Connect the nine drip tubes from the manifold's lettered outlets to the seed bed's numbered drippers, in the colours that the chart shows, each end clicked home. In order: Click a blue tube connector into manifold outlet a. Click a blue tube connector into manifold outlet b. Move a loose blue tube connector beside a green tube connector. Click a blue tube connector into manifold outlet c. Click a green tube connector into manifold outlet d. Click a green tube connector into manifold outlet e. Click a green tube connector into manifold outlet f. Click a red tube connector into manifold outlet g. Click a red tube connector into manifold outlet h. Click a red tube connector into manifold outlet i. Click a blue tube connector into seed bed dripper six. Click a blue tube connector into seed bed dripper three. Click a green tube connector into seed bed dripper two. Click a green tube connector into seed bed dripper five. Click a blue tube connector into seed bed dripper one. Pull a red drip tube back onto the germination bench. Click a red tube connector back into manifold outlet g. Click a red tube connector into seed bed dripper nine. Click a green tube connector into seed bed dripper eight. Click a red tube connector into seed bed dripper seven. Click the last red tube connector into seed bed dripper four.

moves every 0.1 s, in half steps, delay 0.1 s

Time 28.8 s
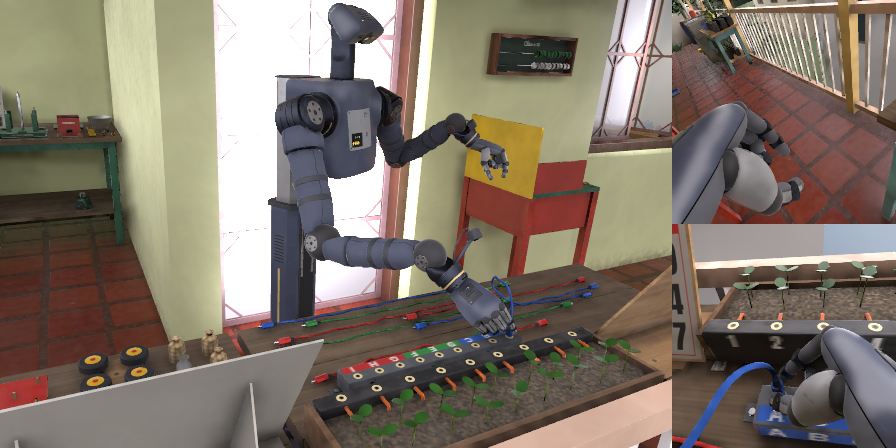C518 R596637503566574515528494404000t514537624i517559627m506545563r490543556l478542551e496618569 L638597689522592467403518487015t515474624i515433625m506457575r490460566l479461560e562598758

hold
R499524502
hold
R500518500505500505500t502529487i505467484
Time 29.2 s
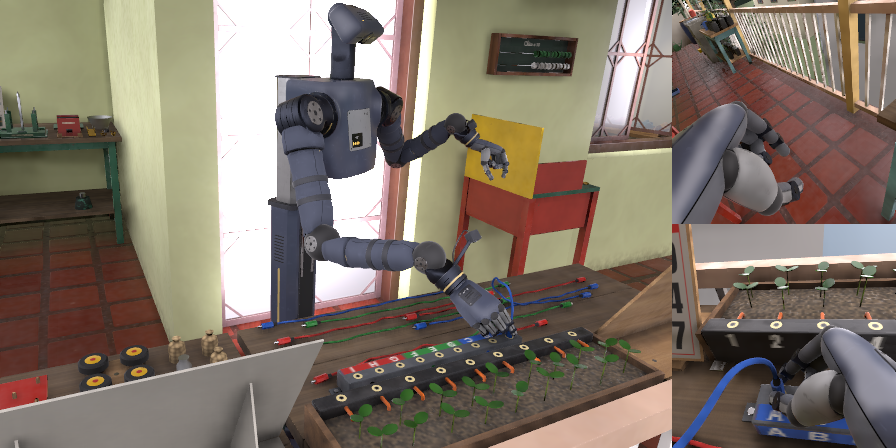C518 R596637503566574514528493404000t515538624i517559627m506545563r490543556l478542551e496619570 L638597689522592467403518487015t515474624i515433625m506457575r490460566l479461560e562598758

R501510498510500506500t501527488i504469486
R501504498510500506500t501514496i502484495
R501502498507500504500t501500500i501500500
R501500498505500503500t501499500i500501500
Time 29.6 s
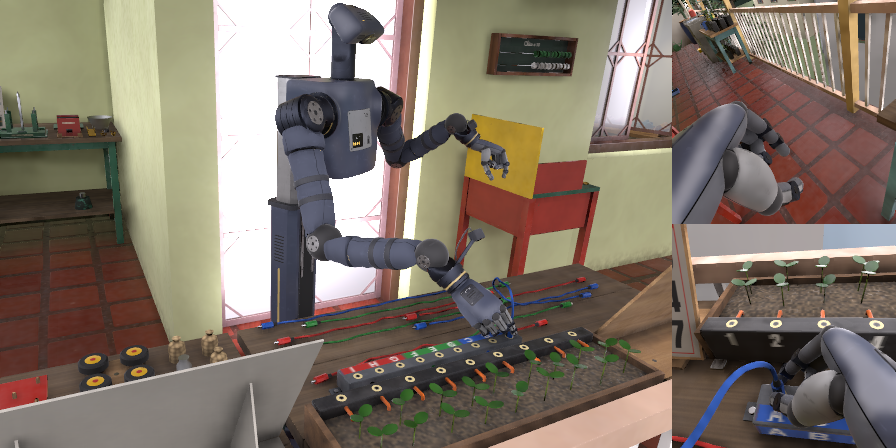C518 R596637502564575518528499404001t514537625i517560627m506545563r490543556l478542551e497618568 L638597689522592467403518487015t515474624i515433625m506457575r490460566l479461560e562598758

Rt501498499i499503499
Rt501498499i499504499
R500500500t501493499i499508499m500500502r500499502l500499501
Rt501489500m500499506r500500504l500500503
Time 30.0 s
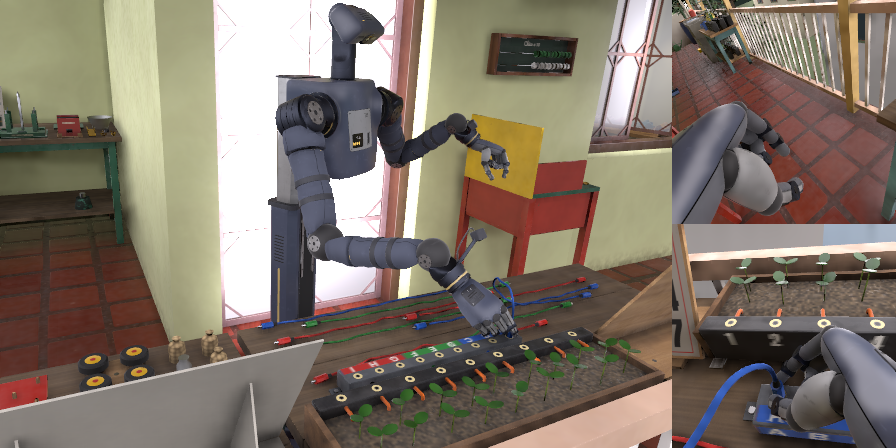C518 R596637502563575519528500404006t515533624i517563626m506545563r490543556l478542551e498617568 L638597688522592467403518487015t515474624i515433625m506457575r490460566l479461560e562598758

Rt500493500i499504499m500500506r500499504l500499504
Rm500500506l501497504
Ri499499500m500499505r500497504l501498505
Rr500498504
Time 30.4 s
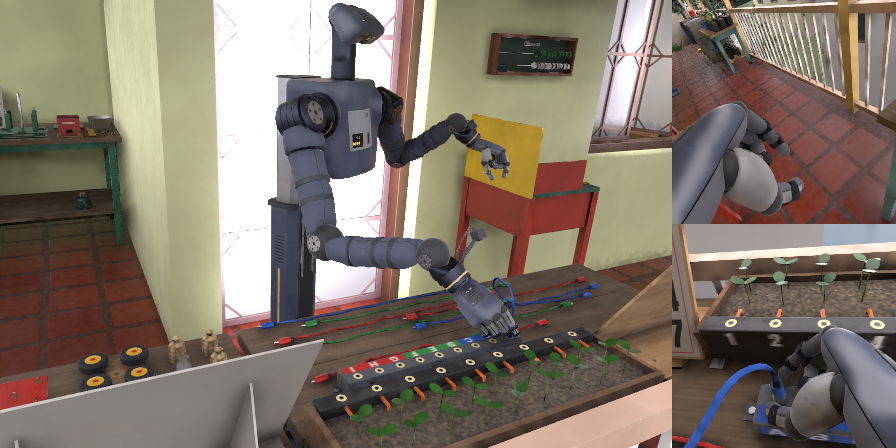C518 R596637502564575519528500404016t515525624i516569625m506545570r490542561l478539556e498617568 L638597688522592467403518487015t515474624i515433625m506457575r490460566l479461560e562598758

Rm500499503r500499504
Rl500500501
Rr500500502l500500501
hold
R498496501
R493488498
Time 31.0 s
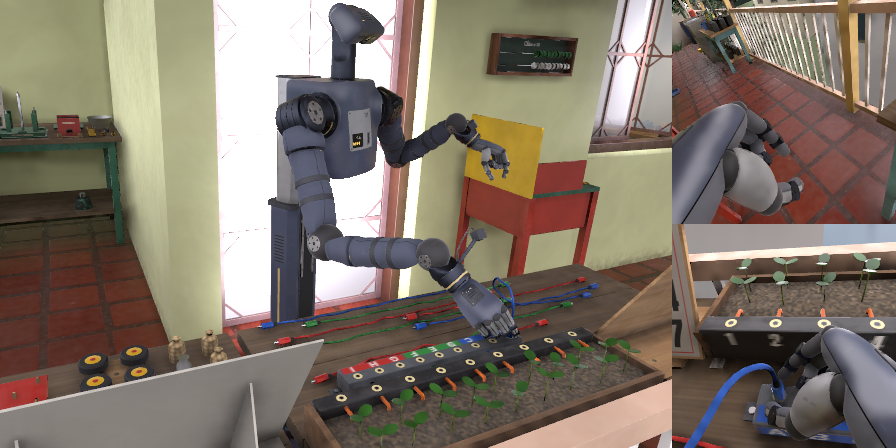C518 R596637502564575519528500404015t515525624i515568626m506543574r490540566l478539559e498617568 L638597689522592467403518487015t515474624i515433625m506457575r490460566l479461560e562598758

R487476497497500505500
R481466497495498514500
R477458498492498523500
R473454501487498528500
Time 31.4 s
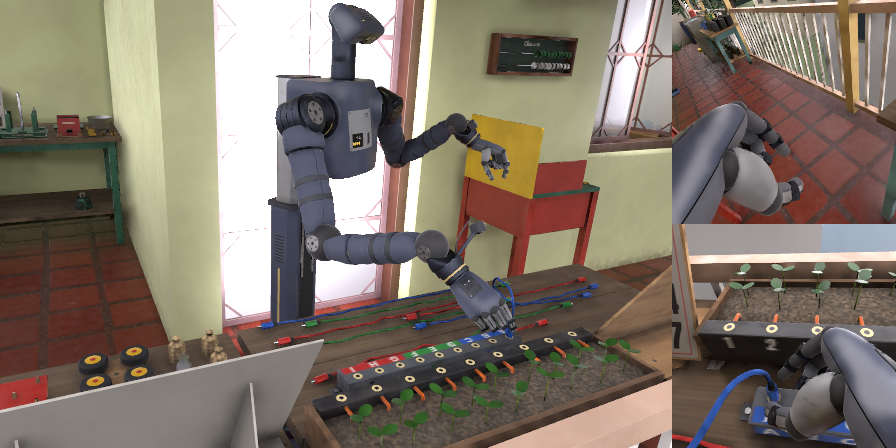C518 R593632502560578518528500404015t515525624i515568626m506543574r490540566l478539560e497617566 L638597688522592467403518487015t515474624i515433625m506457575r490460566l479461560e562598758

R470452506485498531500
R467454507484498533500
R464460512484496535500
R461466517486496533500
